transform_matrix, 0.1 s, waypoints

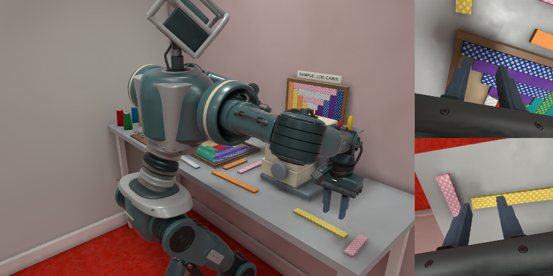R 215 -458 92, 1 0 -100, -9 100 0, 34. L 471 114 86, 0 -1 -100, -100 -7 0, 34. Base. Camera -513 -828 610, 57 73 -36, 78 -63 -3
right matrix: -0.996 -0.088 0.006 0.215 -0.088 0.996 0.001 -0.458 -0.006 0.000 -1.000 0.092; gripper: 0.034
left matrix: 0.067 -0.998 -0.004 0.471 -0.998 -0.067 -0.006 0.114 0.005 0.004 -1.000 0.086; gripper: 0.034
base: 0.000 0.000 0.000

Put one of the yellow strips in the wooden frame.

right matrix: -0.996 -0.090 0.004 0.215 -0.090 0.996 -0.001 -0.458 -0.004 -0.002 -1.000 0.092
left matrix: 0.067 -0.998 0.000 0.509 -0.998 -0.067 -0.008 0.056 0.007 0.001 -1.000 0.088
